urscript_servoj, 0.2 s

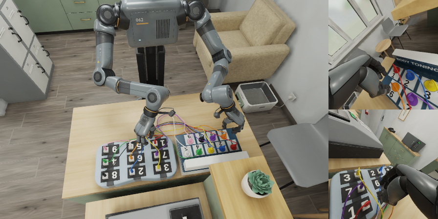R joints 41 22 -45 94 6 -105 100, 624 -104 166, 11 8 -99, 63 -78 0, 17, tips 18 32 122, 25 66 124, 6 64 124, -13 40 66. L joints 31 38 -30 95 12 -99 90, 635 304 158, 6 -5 -100, -52 -86 1, 26, tips 17 -23 124, 25 -66 124, 6 -66 124, -13 -40 66. Torso joints 768. Base. Camera 967 -109 945, -53 12 -84, 18 98 3
servoj([0.7080, 0.3789, -0.7841, 1.6324, 0.1017, -1.8411, 1.7501]) # right
rq_move(211) # right
set_thumb([0.018, 0.032, 0.122]) # right
set_index([0.025, 0.066, 0.124]) # right
set_middle([0.006, 0.064, 0.124]) # right
set_ring([-0.013, 0.040, 0.066]) # right
servoj([0.5449, 0.6585, -0.5233, 1.6512, 0.2049, -1.7202, 1.5721]) # left
rq_move(186) # left
set_thumb([0.017, -0.023, 0.124]) # left
set_index([0.025, -0.066, 0.124]) # left
set_middle([0.006, -0.066, 0.124]) # left
set_ring([-0.013, -0.040, 0.066]) # left
set_torso([0.768])
set_base([0.000, 0.000, 0.0000])

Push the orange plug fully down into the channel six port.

servoj([0.7588, 0.3287, -0.8155, 1.5724, 0.1208, -1.8873, 1.7139]) # right
rq_move(227) # right
set_thumb([0.017, 0.034, 0.122]) # right
set_index([0.025, 0.064, 0.124]) # right
set_middle([0.006, 0.064, 0.123]) # right
set_ring([-0.013, 0.041, 0.065]) # right
servoj([0.5813, 0.6444, -0.5509, 1.6159, 0.2018, -1.7557, 1.5582]) # left
rq_move(205) # left
set_thumb([0.017, -0.030, 0.123]) # left
set_index([0.025, -0.063, 0.124]) # left
set_middle([0.006, -0.063, 0.123]) # left
set_ring([-0.013, -0.040, 0.065]) # left
set_base([0.000, 0.000, -0.0004])
